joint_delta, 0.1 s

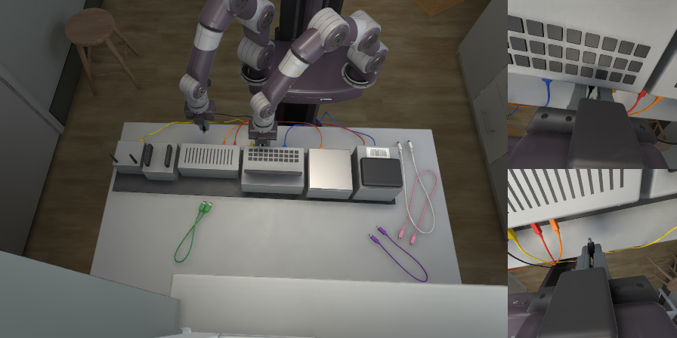R joints 38 0 25 120 0 36 -37, 284 -366 92, 0 0 -100, -1 -100 0, 10. L joints -54 30 17 91 -7 39 59, 335 -158 47, 10 0 -99, -1 -100 0, 23. Torso joints 623. Base. Camera 914 -141 1139, -41 -4 -91, -5 100 -2

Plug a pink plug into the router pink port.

R490501503502500494511490 L499495498502500504501500 B500500500
